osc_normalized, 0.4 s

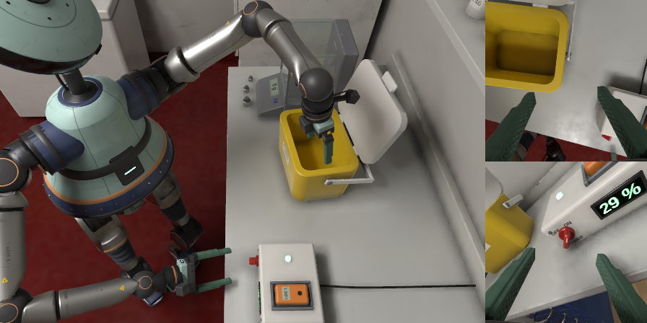R 468 39 62, 42 86 -30, 49 -49 -72, 79. L 490 364 328, 9 20 -98, 91 -42 -1, 80. Camera 747 -179 1030, -42 42 -80, 72 70 0

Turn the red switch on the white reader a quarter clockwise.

[-0.037, -0.074, 0.028, 0.000, 0.000, 0.000, -1.00, 0.000, -0.001, 0.000, 0.000, 0.000, 0.000, -1.00]
